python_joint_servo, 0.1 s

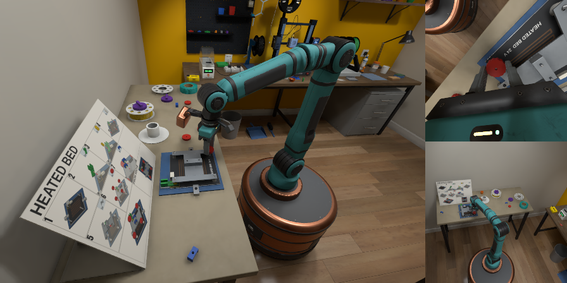R joints -33 -6 113 0 73 47, 500 284 47, 0 0 -100, 24 97 0, 40. Camera 424 906 563, 8 -79 -61, -99 -14 6
arm.servo_j([-0.576, -0.105, 1.966, -0.003, 1.281, 0.820])
arm.gripper.move(0.040)

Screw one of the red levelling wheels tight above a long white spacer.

arm.servo_j([-0.577, -0.104, 1.966, -0.003, 1.282, 0.830])
arm.gripper.move(0.050)
